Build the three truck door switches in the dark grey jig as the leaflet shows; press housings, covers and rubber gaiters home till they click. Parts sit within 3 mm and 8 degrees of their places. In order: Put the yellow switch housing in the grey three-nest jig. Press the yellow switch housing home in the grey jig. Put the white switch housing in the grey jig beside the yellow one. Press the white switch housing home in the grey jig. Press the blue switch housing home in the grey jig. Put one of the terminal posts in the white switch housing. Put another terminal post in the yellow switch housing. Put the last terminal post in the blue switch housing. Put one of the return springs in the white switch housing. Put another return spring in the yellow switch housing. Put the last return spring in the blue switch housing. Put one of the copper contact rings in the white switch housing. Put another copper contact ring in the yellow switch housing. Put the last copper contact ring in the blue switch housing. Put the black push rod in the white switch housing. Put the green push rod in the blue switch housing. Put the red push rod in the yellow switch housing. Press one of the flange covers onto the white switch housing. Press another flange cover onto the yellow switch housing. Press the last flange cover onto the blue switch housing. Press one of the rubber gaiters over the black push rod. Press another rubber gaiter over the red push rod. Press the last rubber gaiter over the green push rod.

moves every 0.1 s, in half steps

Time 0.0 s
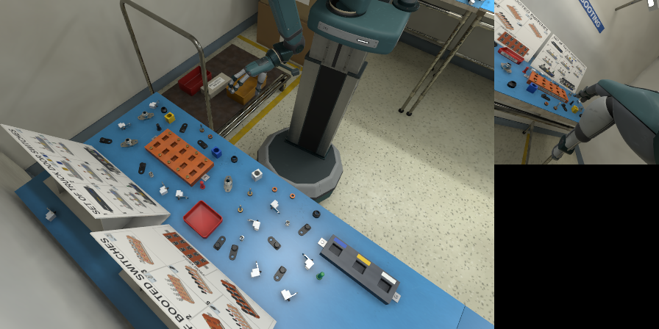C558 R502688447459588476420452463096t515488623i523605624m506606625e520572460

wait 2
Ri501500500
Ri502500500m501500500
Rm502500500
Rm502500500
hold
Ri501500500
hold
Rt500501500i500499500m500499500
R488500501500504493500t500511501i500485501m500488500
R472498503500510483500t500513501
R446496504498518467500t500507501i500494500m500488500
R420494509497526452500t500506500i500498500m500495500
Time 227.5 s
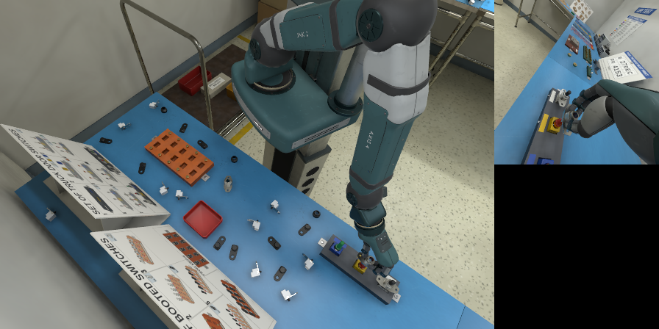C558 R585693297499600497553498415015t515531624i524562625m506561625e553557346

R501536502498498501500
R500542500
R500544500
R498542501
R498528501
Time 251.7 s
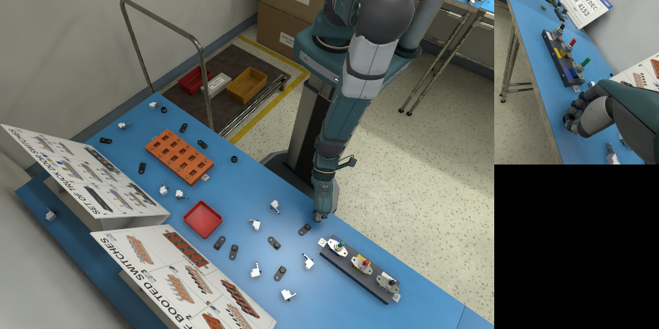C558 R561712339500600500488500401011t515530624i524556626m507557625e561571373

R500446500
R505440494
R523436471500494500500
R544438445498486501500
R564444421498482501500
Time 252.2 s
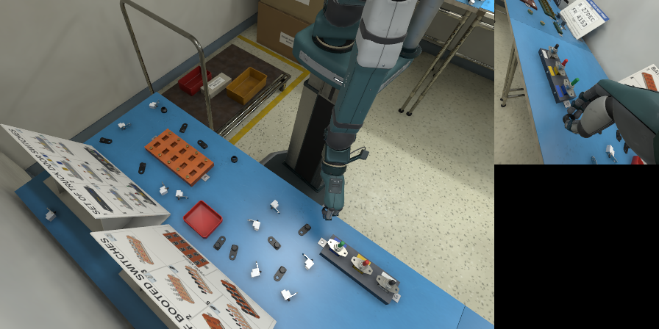C558 R565696333500600499493499400011t515531624i524556626m507557625e565558381

R576454407498480501500
R581466397498480501500
R580476392500484500500
R579486391499486498500t501505499i499497499m500497499
R577490392499488498500
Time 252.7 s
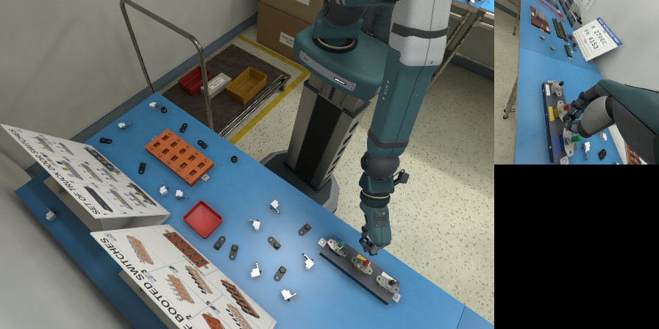C558 R586688306499600499509499400011t515531624i524556625m507557625e576560380

R575496396502490499500
R567504405502492499500
R546518434
R524528465499498498500
R509522489
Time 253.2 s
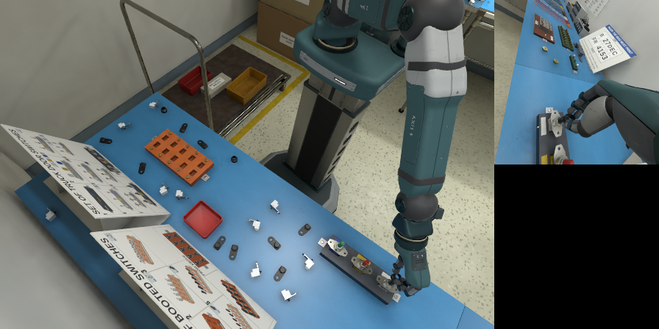C558 R600690285500600501515501401010t515531624i524556625m507557625e583573372

Rt500503499m499498499
R500500500
R500500500
R500502500m500499500
R500510497
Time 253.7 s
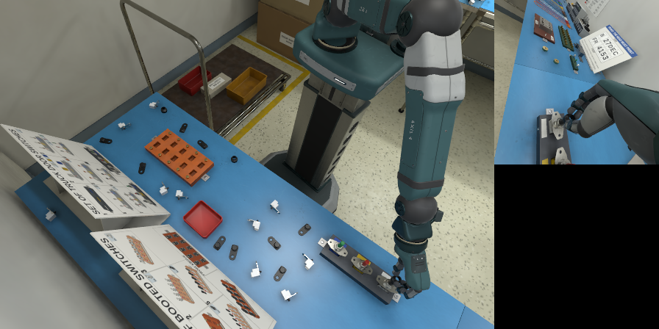C558 R601692285500600500515500401010t515531624i524555625m506556625e583575372

R501520494
R499526496
R499526498
R498528501
R498526501
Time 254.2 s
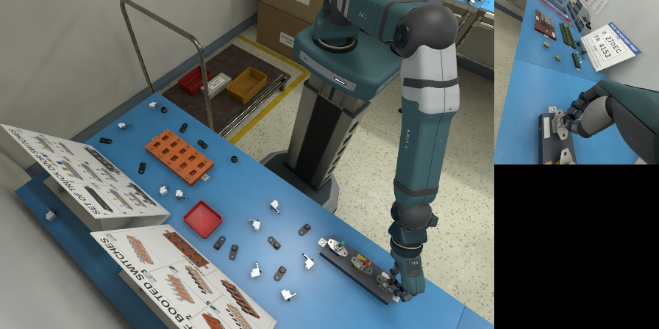C558 R601698284500600500515500401011t515530624i524556625m506557625e583580370

R500518500
hold
hold
R500510500t501508499m500497499
R500518500t502515496i499494498m500493497
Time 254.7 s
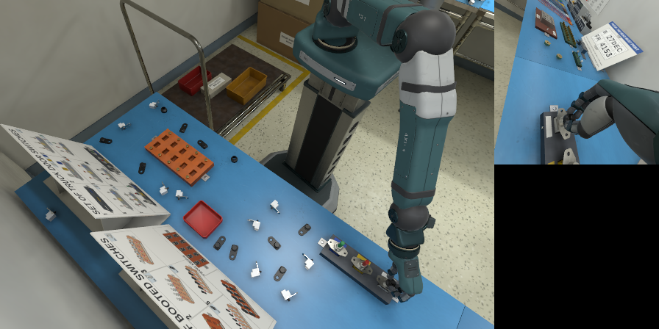C558 R601700284500600500515500401012t515529624i524555625m506557625e583582369

R498524501t503523493i498490497m499491496
R500530503t503525491i498490496m499490495
Rt502524492
R498528501
Rt503524492
hold
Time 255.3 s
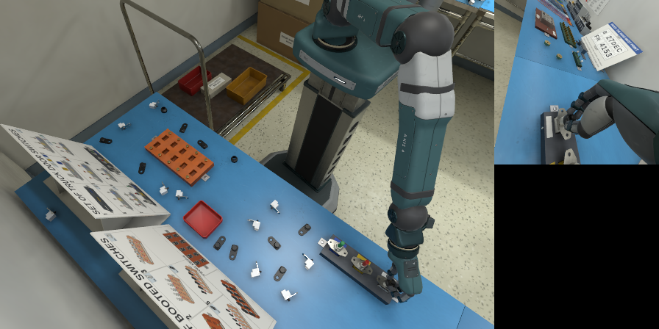C558 R601700284500600499515499401011t514529624i524553625m506556625e583583369

R498526501
R498518501
R498508501
R498502501
R498496501
hold
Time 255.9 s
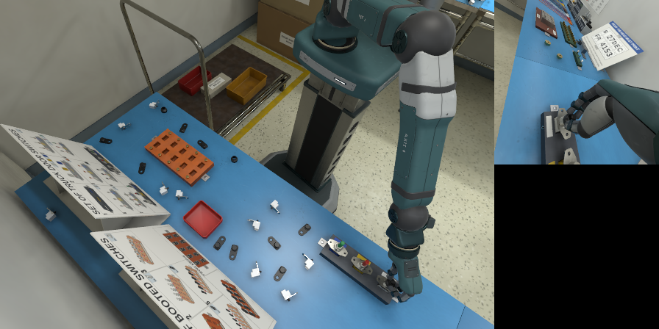C558 R601700284500600500515500401011t515530624i524554625m506557625e583581369

hold
Rt502517495i498492497m500491496
Rt501506499i499497499m500497499
Rt500499500i500501500m500501500
Rt500497500i500503500m500504500
R500498500t500496500i500505500m500506500
Rt500492500i501514500m500512500
Rt500494500i500513500m500509500
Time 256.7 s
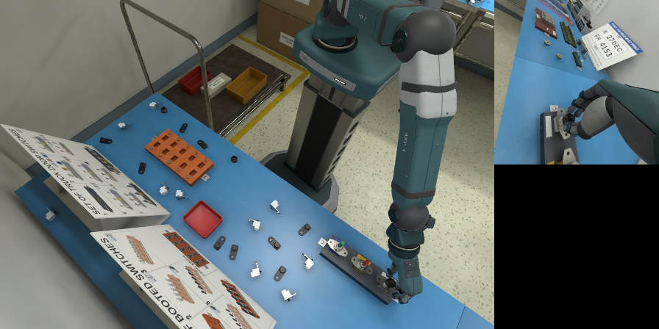C558 R600700284500600500515500401023t515524625i524561625m506564625e583581369

Rt500499500i499508500
Ri499502500
Rt500503500
R500498500
R500480500t500501500
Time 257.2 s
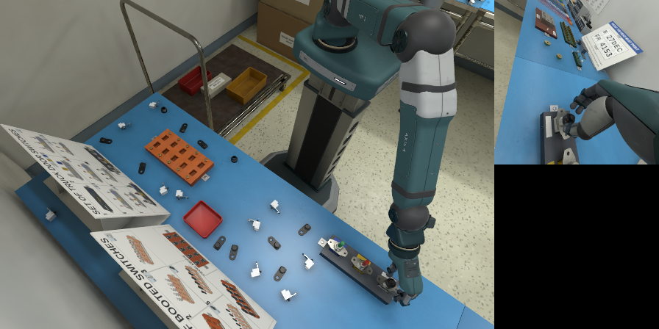C558 R601699284500600500515500401030t515524625i524569625m506569626e583581369

R497462502
R477454512500502500500
R453458524501506502500
R421468540503512500500
R394480555503518500500
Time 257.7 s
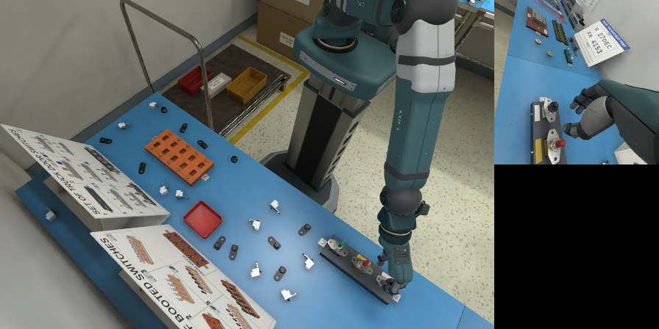C558 R588689290500600501509501400030t515524625i524569625m506569626e578570374

R381490564503520500500
R379496568503522500500
R380500570503522500500
R381504574503522500500
R383506580503524500500
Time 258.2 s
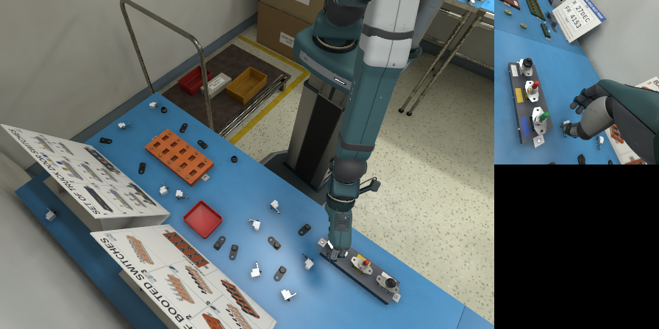C558 R557689309500600502488502401030t515524625i524569625m506569626e564560380

R386506585501524502500
R390510590501526502500
R394512592500526500500
R400512597500528500500
R404512602500528500500
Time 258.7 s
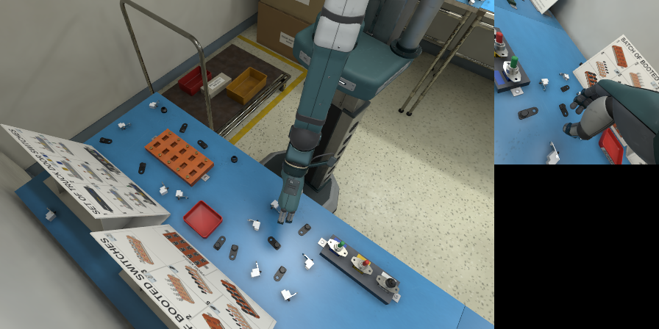C558 R530691333501600502464502407030t515524625i524569625m506569626e549555387

R407514607500530500500
R410514610500530500500
R415514614500532500500
R420514618498532501500
R422512621500534503500
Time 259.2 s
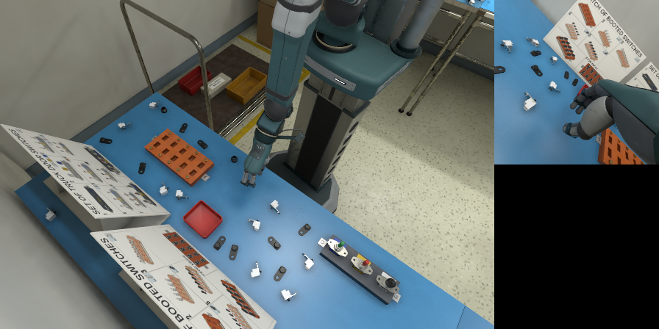C558 R509695363501600500438501421030t515524625i524569625m506569626e532554396

R426512623501536502500
R431518619500536500500
R436524613500536500500
R454532586501526502500
R470536554501516502500
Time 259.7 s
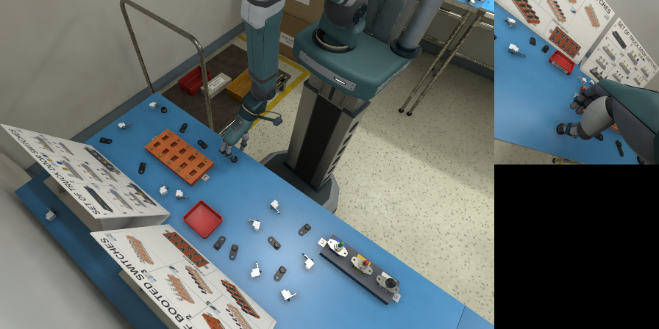C558 R495701389501600500419500442030t515524625i524569625m506569626e516559408

R484524526
hold
hold
hold
hold
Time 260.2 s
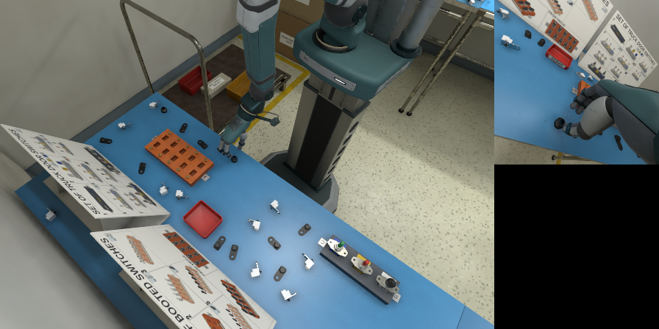C558 R493703391500600500418500443030t515524625i524569625m506569626e512562408

hold
R498522501
R498544501
R498552501
R499544498
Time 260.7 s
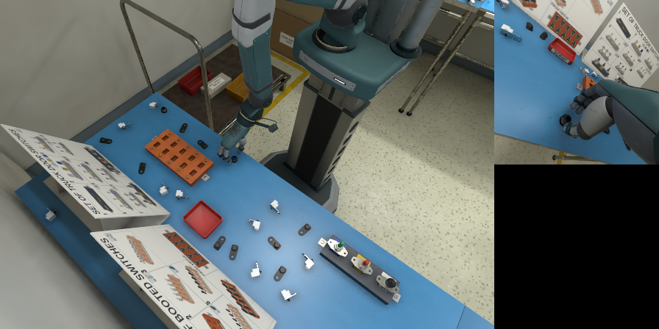C558 R493711391500600500418501443030t515524625i524569625m506569626e508569406

R501526502
R501510502
hold
hold
Rt500506500i500495500m501495500
hold
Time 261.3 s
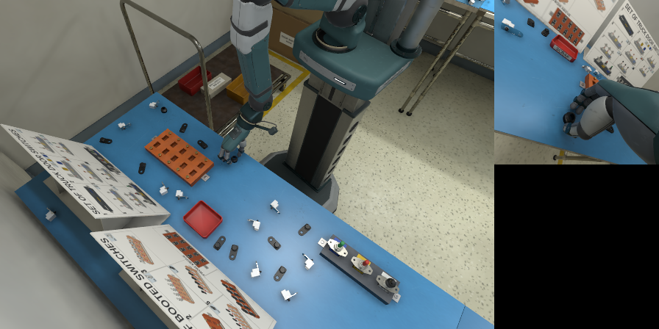C558 R493714391500600500418500443028t515525625i524568625m506568626e507573405

Rt500506500i500495500m500494500
Rt500505500i500495500m500494500
Rt500505500i500495500m500494500
Rt500505500i500495500m500494500
Rt500501499i500499500m500498499
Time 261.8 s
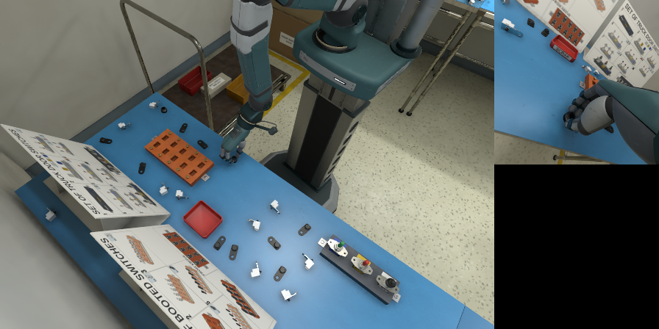C558 R493713391500600500418500443013t515532625i524561626m507560626e507573405

R500500500t500505498i500499499m500497498
R500496500t500506498i499498499
R500482500
R500464500
R500452500
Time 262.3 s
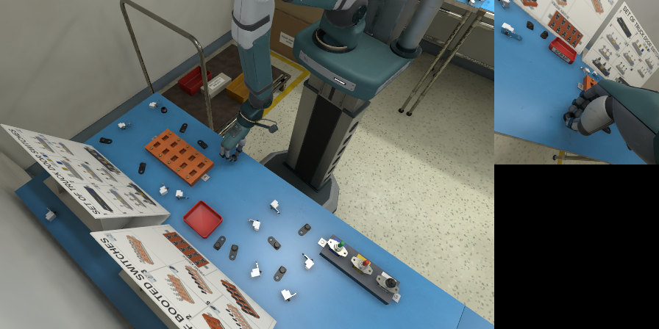C558 R493710391500600500418500443010t515534624i523560625m507559625e509569406

R505446496t501504499
R519448479500492500500t501502499
R541456458500482500500
R563466434500474500500
R580476417500466500500t500503500
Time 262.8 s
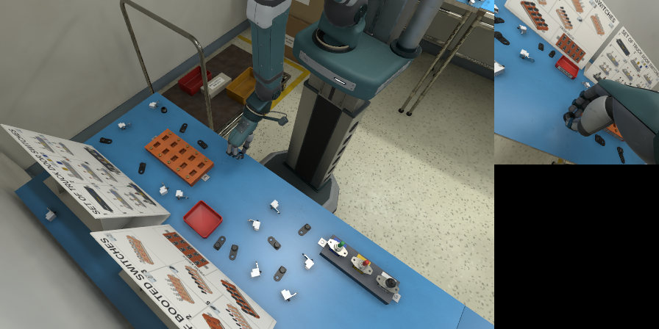C558 R501697383500600500425500434011t515534624i523560625m507559625e520556405

R589482408500462500500
R592486406499462498500
R594486405499464498500t500505499
R594486405499464498500i500498499
R594486405499466498500i500497499m499498499
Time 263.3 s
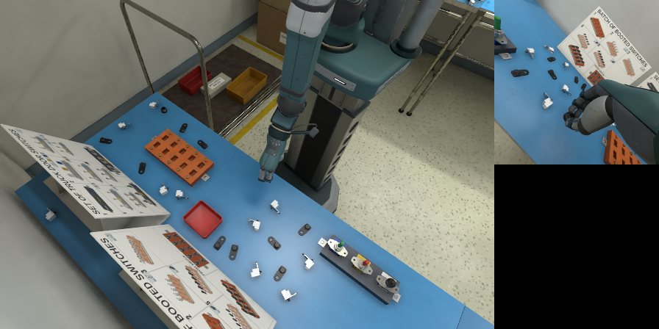C558 R524693359500600500451500413010t515534624i523560625m507559625e539553393

R595486403499468498500
R595486403499468498500
R594486405499470498500
R595486406499472498500
R595488406499474498500
